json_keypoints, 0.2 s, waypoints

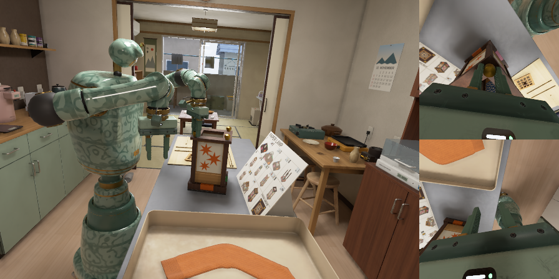R 419 -418 1120, 0 0 -100, -86 -51 0, 40. L 478 -104 1116, 0 0 -100, -67 75 0, 24. Base. Camera 669 -1091 1405, -12 95 -30, 99 15 7
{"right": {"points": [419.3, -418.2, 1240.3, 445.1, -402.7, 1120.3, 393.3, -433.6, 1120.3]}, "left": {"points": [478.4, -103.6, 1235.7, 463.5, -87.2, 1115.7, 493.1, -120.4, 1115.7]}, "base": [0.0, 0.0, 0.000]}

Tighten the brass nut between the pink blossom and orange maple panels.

{"right": {"points": [419.4, -418.7, 1240.1, 445.2, -403.1, 1120.1, 393.5, -434.0, 1120.1]}, "left": {"points": [477.7, -103.9, 1235.2, 470.4, -89.3, 1115.1, 486.0, -120.2, 1115.3]}, "base": [0.0, 0.1, 0.000]}
